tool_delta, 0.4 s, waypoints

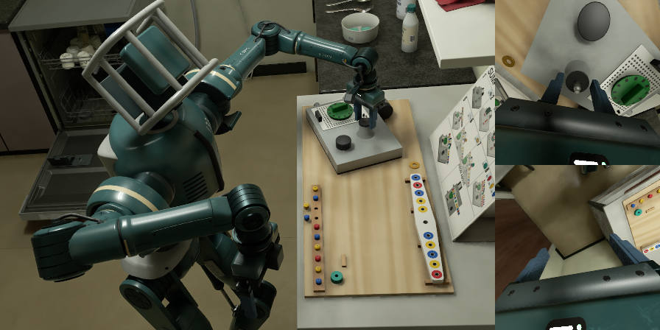R -88 897 672, 0 100 0, 36 0 93, 110. L 210 1132 1423, 0 100 0, -60 0 80, 48. Base. Camera 1236, -9 66 74, 99 13 0

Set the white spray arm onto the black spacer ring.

R500500500 L504490476500500498517 B500500500
